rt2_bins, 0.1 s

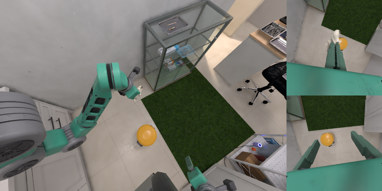R 333 -236 1089, 34 0 -94, 0 -100 -1, 98. L 333 237 1150, 34 0 -94, 0 -100 0, 2. Base. Camera 234 44 1635, 22 29 -93, 79 -61 0

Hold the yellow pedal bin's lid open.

0 128 128 128 128 128 128 15 128 128 128 128 128 128 255 118 125 128
